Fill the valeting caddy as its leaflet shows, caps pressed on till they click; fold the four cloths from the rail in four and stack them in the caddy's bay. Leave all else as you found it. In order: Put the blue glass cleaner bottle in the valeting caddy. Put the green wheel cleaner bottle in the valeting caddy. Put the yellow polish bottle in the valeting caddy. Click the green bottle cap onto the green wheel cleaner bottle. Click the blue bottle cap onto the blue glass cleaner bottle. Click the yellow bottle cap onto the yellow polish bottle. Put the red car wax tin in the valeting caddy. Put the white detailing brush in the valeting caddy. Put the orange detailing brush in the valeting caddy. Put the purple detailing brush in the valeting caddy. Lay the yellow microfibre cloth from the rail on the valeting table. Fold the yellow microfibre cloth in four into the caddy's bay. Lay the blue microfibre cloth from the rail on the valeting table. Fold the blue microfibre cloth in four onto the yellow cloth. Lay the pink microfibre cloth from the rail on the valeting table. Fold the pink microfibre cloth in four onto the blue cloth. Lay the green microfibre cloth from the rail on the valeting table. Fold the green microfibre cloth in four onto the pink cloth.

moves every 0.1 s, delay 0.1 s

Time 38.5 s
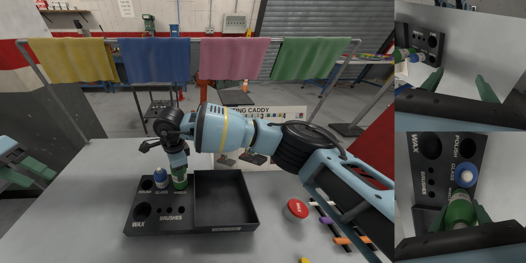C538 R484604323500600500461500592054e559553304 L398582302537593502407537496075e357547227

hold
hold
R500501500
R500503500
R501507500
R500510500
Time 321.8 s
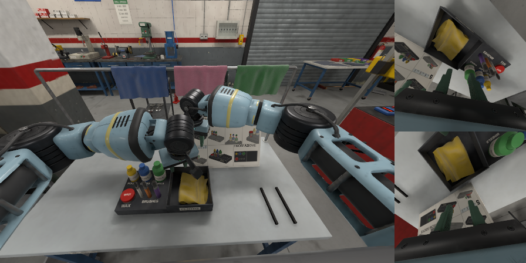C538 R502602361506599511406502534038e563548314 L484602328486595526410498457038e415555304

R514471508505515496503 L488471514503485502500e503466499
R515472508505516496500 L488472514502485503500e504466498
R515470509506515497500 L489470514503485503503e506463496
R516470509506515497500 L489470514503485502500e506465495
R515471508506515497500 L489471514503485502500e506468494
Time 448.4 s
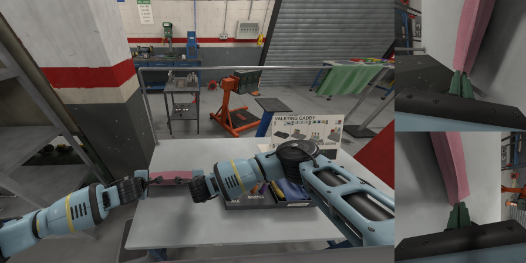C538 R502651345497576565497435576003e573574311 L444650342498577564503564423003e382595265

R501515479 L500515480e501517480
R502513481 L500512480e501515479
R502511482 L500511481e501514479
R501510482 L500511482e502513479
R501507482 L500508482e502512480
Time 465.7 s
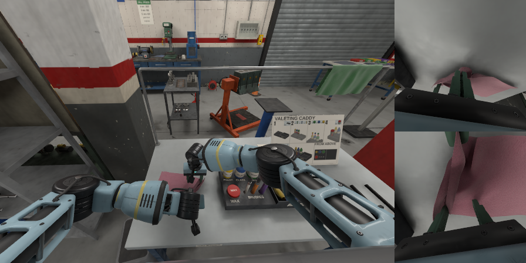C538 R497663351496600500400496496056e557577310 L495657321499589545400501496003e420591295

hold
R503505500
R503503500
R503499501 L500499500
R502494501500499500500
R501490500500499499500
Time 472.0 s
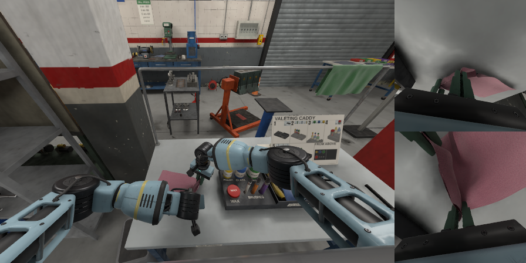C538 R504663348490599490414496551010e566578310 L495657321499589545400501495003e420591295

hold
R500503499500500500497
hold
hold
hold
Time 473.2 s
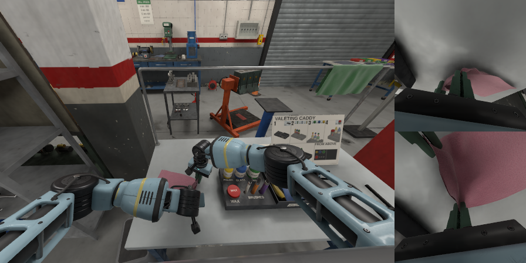C538 R502660348491599489410497544003e563577310 L495655321498590543400500495003e419590295

R492487503499491499500 L500492500497500500500e499492504
R492485502499492499500 L500490500497500500500
R492483502500492499500 L500488500497500499500
R493480502500492501500 L499484500497500498500
R494478501500492503500 L499480500497501496500
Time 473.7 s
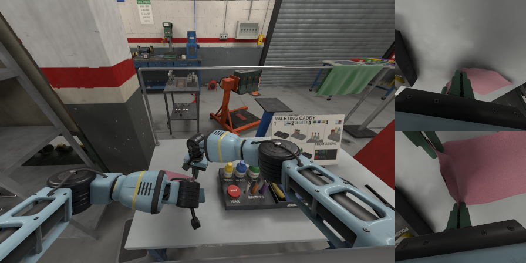C538 R498652350495599487404499530003e557573311 L495649321499593538400501495003e418586297

R495474501501492505500 L499475500497501495500
R494470501501492505500 L499472500497500495500
R494467501501492505500 L499470500497500495500e489484503
R494467501501492505500 L499470500496500494500
R494468501500492506500 L499469501496501494500
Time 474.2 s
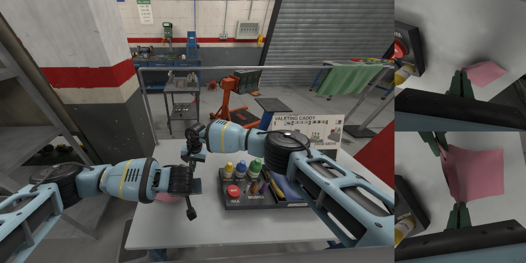C538 R495637350489599488401491515003e561566313 L494636321507594533400509496003e413580298

R494468501500492506500 L498469501497501495500
R495467501501492505500 L499468500497500495500
R495467501501492505500e505482502 L499468500497500494500
R497465501500494506500 L501467500497500494500
R499464501500496506500 L501466501498500494500
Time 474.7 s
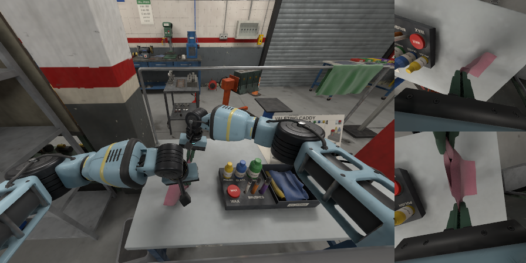C538 R492619351481597487402481500003e565557314 L493618321517595527402519496003e407573298

R501464500500498507500 L503464500499501493500e493484501
R503462500500499507500 L504462500500500493500e494483501
R504462500499500507500 L504461501501500493500e495484501
R504461501499500507500 L504462501501500493500
R504462500499500507500 L505462500500500493500
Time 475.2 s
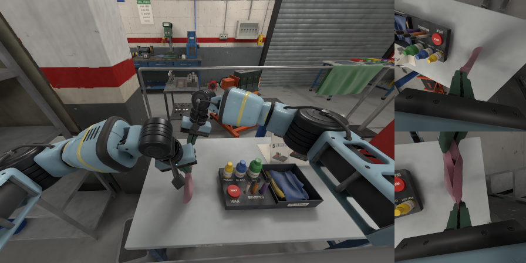C538 R492599351470594486405469496003e572549314 L495599321529592525405531496003e404565299

R504460501500500507500 L505460500500500493500
R504460501500500507500 L505460500500500492500
R504460500499500507500 L504461501500500492500
R503460500499500508500 L504460501500500493500
R504461501500500508500 L504461501501500493500
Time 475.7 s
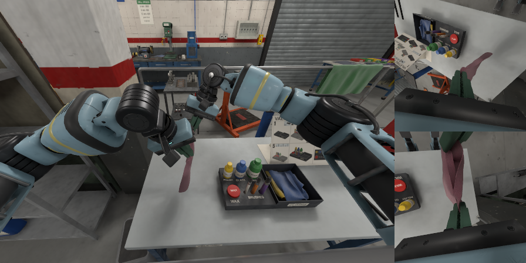C538 R495577351458590486410457496003e578543313 L497577321541588525410543496003e403558299

R504465501500500506500 L504465501501500493500
R503470500499500505500 L503470500500500494500
R502478500499500504500 L502478500500500496500e500488500
R501487500500500503500 L501487500500500498500
R501495501 L501494500
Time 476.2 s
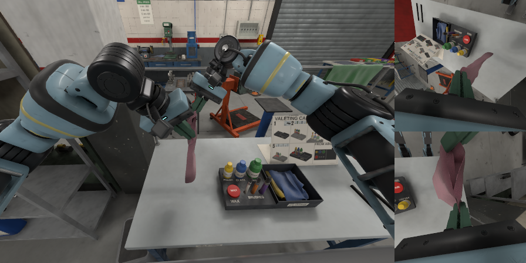C538 R497560351449585485415448497003e581538312 L499560321550583526415553496003e403551300

hold
R500500500
hold
hold
hold
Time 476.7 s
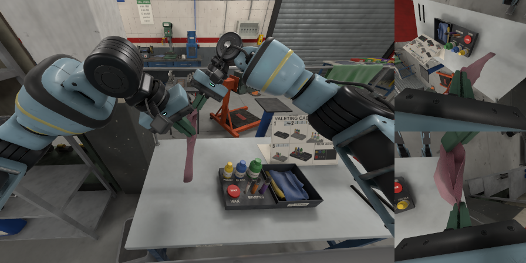C538 R497558351448584485415447497003e581537312 L500558321550582526415553496003e403550300

hold
hold
hold
hold
hold
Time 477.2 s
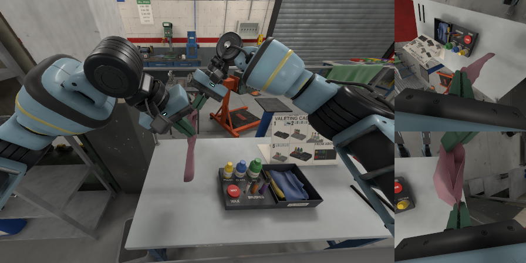C538 R497559351448584485415447497003e581537312 L500559321550582526415553496003e403550300

hold
hold
hold
hold
hold
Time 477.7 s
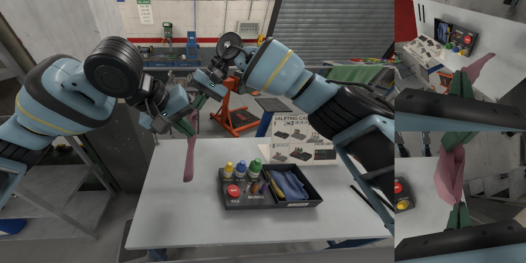C538 R497559351448584485415447496003e581537312 L500559321550582526415553496003e403550300

hold
hold
hold
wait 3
B500498500
B500494500
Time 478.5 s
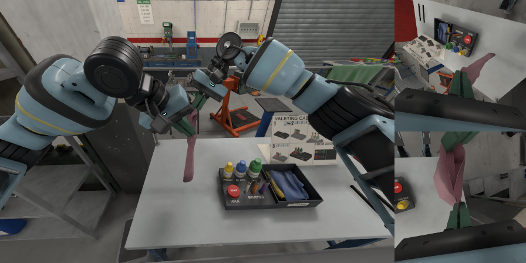C538 R497559351448584485415447496003e581537312 L500559321550582526415553496003e403550300

B500491500
B500488500
B500485500
B500483500
B501480500
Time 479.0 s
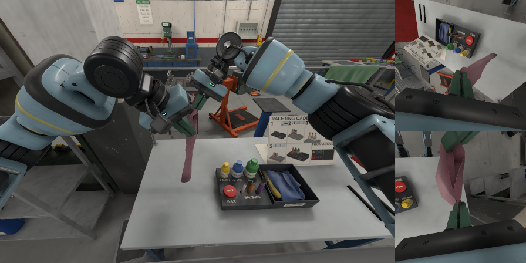C538 R497559351448584485415447497003e581537312 L500559321550582526415553496003e403550300

B501478499
B500475499
B500473500
B500470500
B500468500
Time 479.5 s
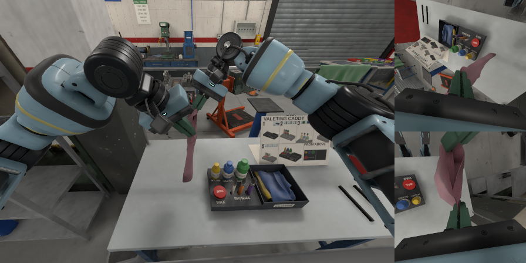C538 R497559351448584485415447497003e581537312 L500559321550582526415553496003e403550300

B501466499
B501465499
B501464500
B500463500
B500461500
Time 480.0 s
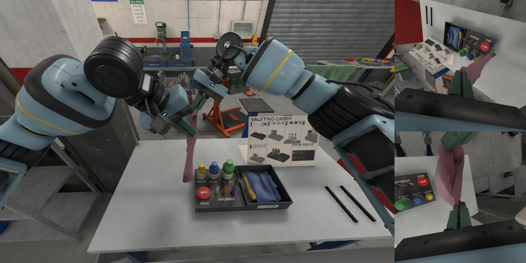C538 R497559351448584485415447497003e581537312 L500559321550582526415553496003e403550300

B500461499
B501461499
B501460499
B501460500
B500460500
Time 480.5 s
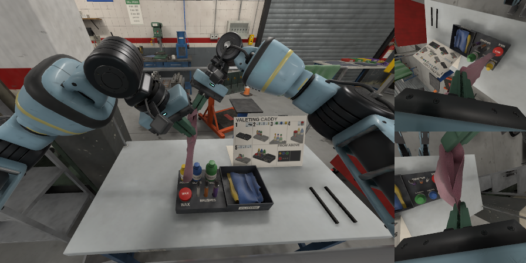C538 R497559351448584485415447497003e581537312 L500559321550582526415553496003e403550300

B500461500
B500462499
B501463499
B501463500
B501465500
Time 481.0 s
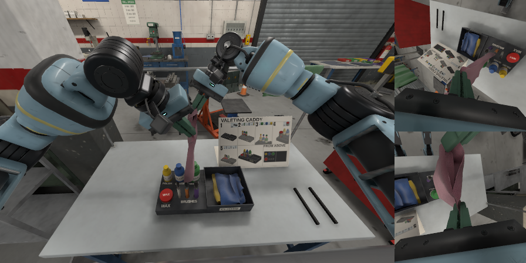C538 R497558351448584485415447496003e581537312 L500559321550582526415553496003e403550300

B500466500
B500468499
B500470499
B501473500
B501475500
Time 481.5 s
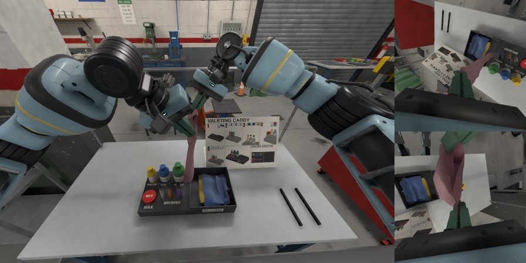C538 R497558351448584485415447496003e581537312 L499558321550582526415553496003e403550300

B500477500
B500480500
B500482500
B500485499
B500488499
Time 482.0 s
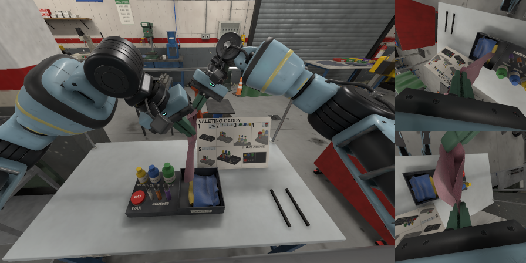C538 R497558351448584485415447496003e581537312 L499558321550582526415553496003e403550300

B500491500
B500494500
R499500500
hold
hold
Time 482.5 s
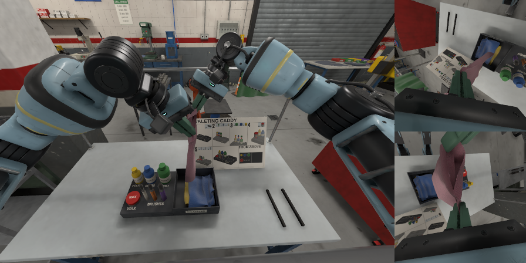C538 R497559351448584485415447496003e581537312 L499559321550582526415553496003e403550300

hold
hold
R503501500500500499500 L503501500500500501500
R506503500500500498500 L506503500500500502500
R511507500500500496500 L511507500500500504500
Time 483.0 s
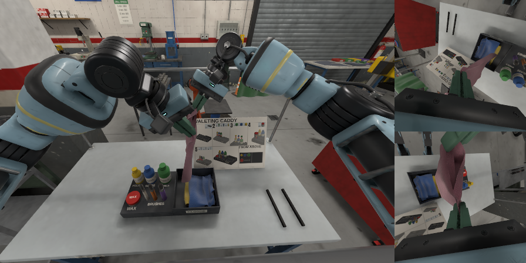C538 R497559351448584485415447496003e581537312 L500559321550583526415553496003e404550300

R515510500500499493500 L516510500500500507500
R518512500501499491500 L519512500500499509500
R520513500501500490500 L520514500499499509500
R519517500501500490500 L519516500499500509500
R516519500500499491500 L517519500500500509500
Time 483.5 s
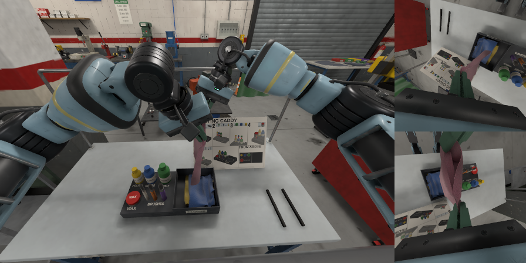C538 R505564351460591486409459496003e583537311 L508564321539589526409541495003e415547304

R514522500500499492500 L514522500500500508500
R511524500500500493500 L512524500500500507500
R509526500501500493500 L509526501499500507500
R507527500501500493500 L507527500499500507500
R506528500500500493500 L506528500500500506500
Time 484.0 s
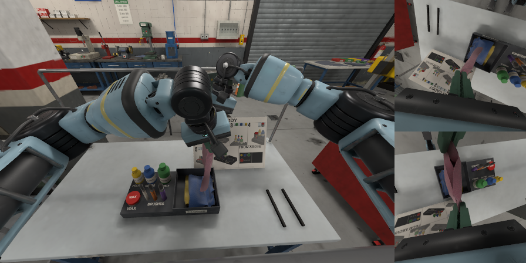C538 R512577351474596486404473495003e585540311 L515576321525593525404527495003e427548307

R506527500500500493500 L506527500500500506500
R506525500501500494500 L506525500500500506500
R504521500501500495500 L505521500500500505500
R503515500500500496500 L503515500500500504500
R502509500 L502509500
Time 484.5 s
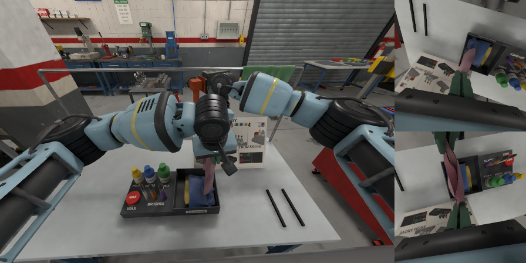C538 R515590351485598487401484495003e584544312 L518590321514596525401516495003e433552308

R501504500500500499500
hold
hold
hold
hold
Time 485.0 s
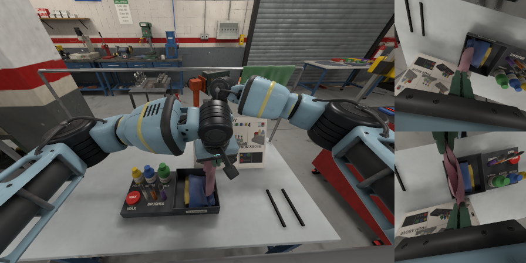C538 R516593352487598487401486495003e584545312 L519593322513596525401514495003e435553308

hold
hold
hold
R500501500 L500502499499500501500
R500503499500500499500 L500504499
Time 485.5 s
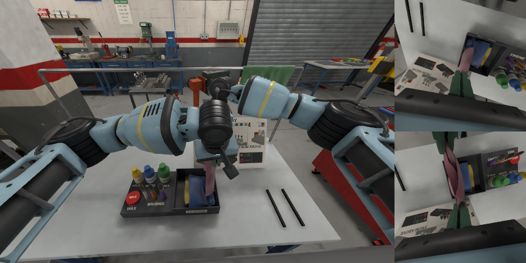C538 R516593352487598487401486495003e584545312 L519593322513596525401514495003e435553308

R501508499 L501508499500500501500e502499500
R501511498500500498500 L502511498500500502500
R501513498500500498500 L501513497500500502500
R499514498500500498500 L499514498500500502500
R497514498500500498500 L497514498500500502500
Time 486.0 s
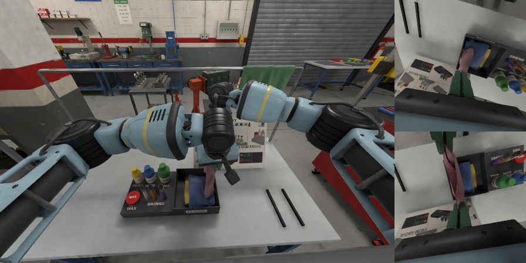C538 R516598351489599487401489495003e584547312 L519598321510596525401512495003e436554308

R494513498500500498500e493501502 L494514498500500502500
R492513499501500498500 L491513499500500502500
R490513500501500498500 L490513499500500502500
R488513500500500498500 L489513499500500502500
R488513500500500498500 L488513499499500502500
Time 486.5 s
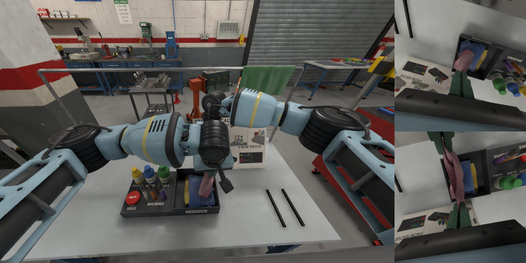C538 R512605350493599488400492495003e580549313 L515605320506597525400508495003e434557307

R487513499 L487513500499500502500
R487513499500500499500 L486514500500500502500
R486514499500500498500 L486514499
R485514500 L485514499500500501500
R485514500 L485514499
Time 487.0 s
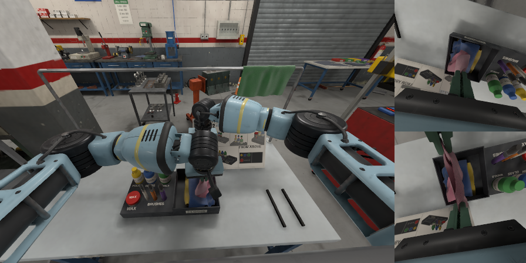C538 R504613350496599487400495495003e572552314 L508612320504597524400505495003e428561306

R485514499500500499500 L485514499500500502500
R486514499 L485514499
R486514499501500498500 L485514499500500502500e488503497
R485514500 L485514499e488502497
R485514499 L485514499500500501500
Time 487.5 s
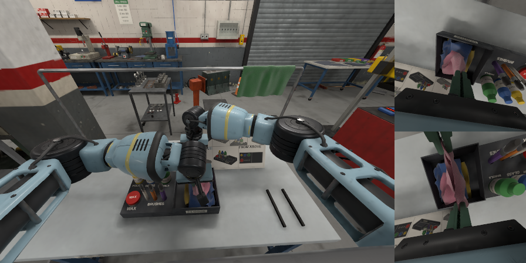C538 R497620349498599488400497495003e563556314 L500620319501597524400503495003e422565305

R485514499500500499500 L485515499
R485513500 L486514499500500502500
R487512500500500498500 L487513499
R489511500 L489511500
R492507500 L492507500
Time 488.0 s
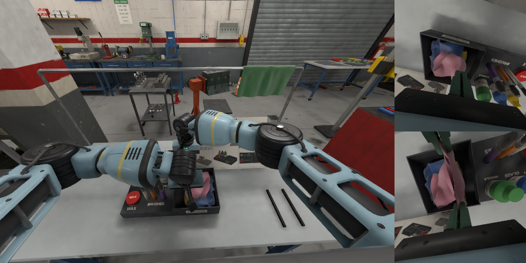C538 R489627349500599488400500495003e553560313 L492627319499597524400501495003e416567303

R496505500 L495505499500500501500
R498502500
hold
R500500500 L500500500
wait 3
R499499500 L499499500
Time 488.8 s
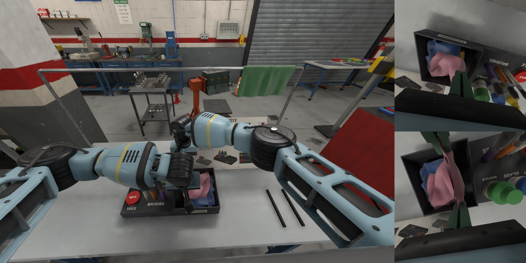C538 R487629349500599488400500495003e549562312 L490629319499597525400500495003e414568302

R498499500 L497499500
R495497500 L494498499
R492497499 L492497499
R491496499 L492496499
R491496499 L492496499
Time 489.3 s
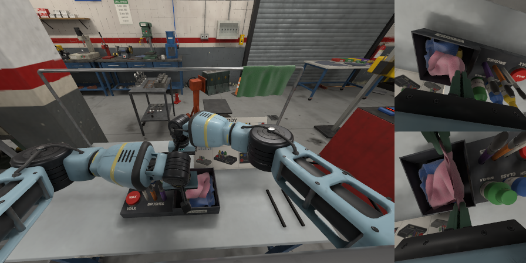C538 R485628349500599488400500495003e547561312 L488628319499597525400500495003e411568301

R492496500 L492496499
R492497500 L491497500
R491496499 L491497500
R492496499 L492497499
R494497500 L494497499
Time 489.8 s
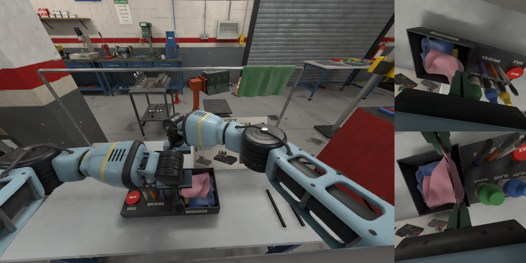C538 R480626348500599488400500495003e542561311 L483626318499597524400500495003e407567300

R496499500 L496498500
hold
hold
hold
R500498500 L500498499
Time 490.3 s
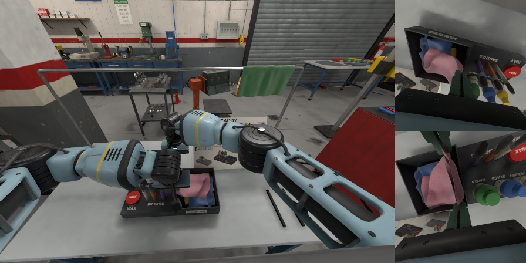C538 R479626348500599488400500495003e540560310 L482626318499597524400500495003e405566299

R500495500 L500496499
R501492500 L500492499
R501489499 L501490499e501491502
R501488499 L501488499
R501488499 L501488499
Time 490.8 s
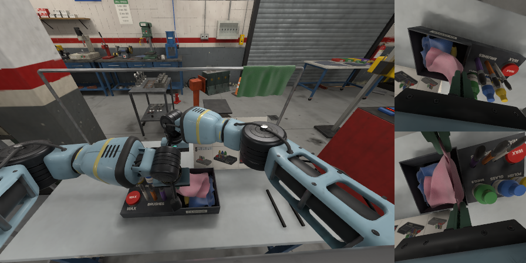C538 R479622348500599488400500495003e541559311 L482622318499597525400500495003e405564299

R501488499 L500488499
R500487499 L500488499
R500487499 L500487499
R501488499 L501488499
R501491500 L501491499
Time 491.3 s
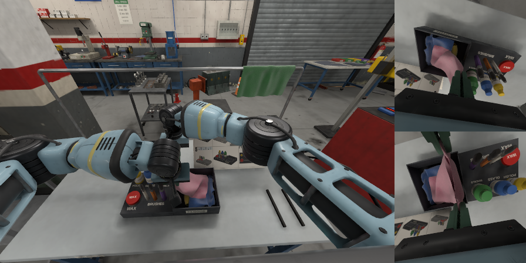C538 R479615347500599488400500495003e543555311 L482615317499597524400500495003e405560300

R500494500 L501495500
L500498500
hold
hold
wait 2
R500502500 L500502500
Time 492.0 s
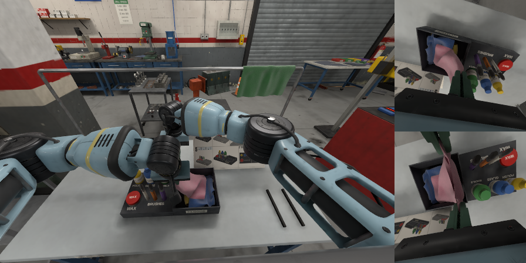C538 R479613347500599488400500495003e543553312 L482613317499597524400500495003e405559300

R499504500 L499504500
R498508501 L498508500
R498510501 L498511501
R498513501 L497514501
R497515502 L497516501
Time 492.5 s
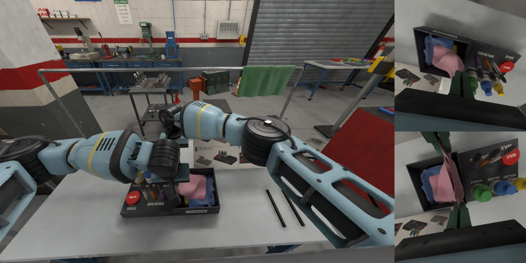C538 R479617348500599488400500495003e542555311 L482617318499597524400500495003e405561300

R497516502 L497517501
R497516501 L497517501
R498515501 L498516501
R500516501 L500516501e501505499
R502515502 L502515502500500501500
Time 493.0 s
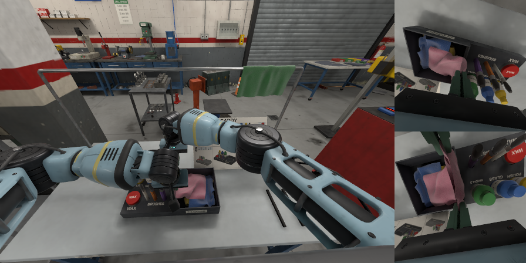C538 R477625348500599488400500495003e539560310 L480626318499597524400500495003e404566299

R503514502500500501500 L503515502500500502500
R505515502500500502500 L505516501
R506514503 L506514501499500501500
R507513502500500502500 L507513502499500502500
R508513502500500502500 L508513502500500502500
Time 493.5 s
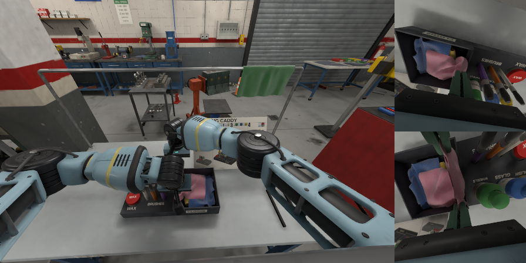C538 R479633350498599488400498495003e540564309 L483634319496597524400498494003e407569299

R510512502500500502500 L510512501500500502500
R511510501500500502500 L511510501500500502500
R512509501500500502500 L511509501500500503500
R512509502500500503500 L511510501500500503500
R512510502 L512510501499500502500
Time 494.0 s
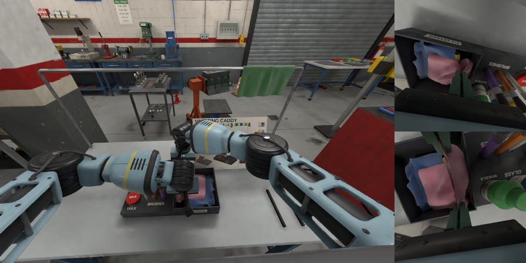C538 R485639350494599488400493495003e547568311 L488640320492597524400493495003e415573301

R512509502500500502500 L512509501499500502500
R512509501499500502500 L512509501500500503500
R512509501499500503500 L511509502500500503500
R511508501500500503500 L512508501500500502500
R511508502500500502500 L512508501500500502500e516501502
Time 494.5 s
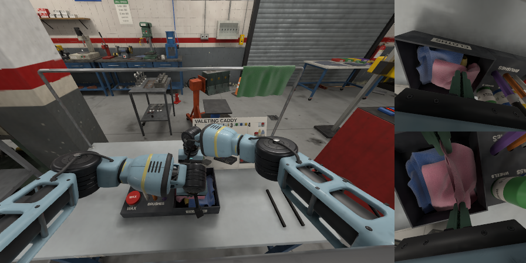C538 R491644351489599487401488495003e555571311 L494645321488596523401488495003e424576302

R511508501500499502500 L512508501500500502500
R512507501500500502500 L511507501499500502500
R512507501500500502500 L511507500499500502500
R511506501500500502500 L511507500500500502500
R510506501 L510506500
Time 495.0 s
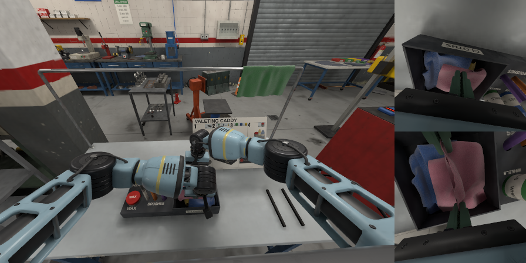C538 R497648352486598487401485495003e562573311 L501649322484596523401485494003e433578303

R509505501500500501500 L509505501500500501500
R506503500 L506504501
R504502500499500501500 L504502500500501501500
hold
hold
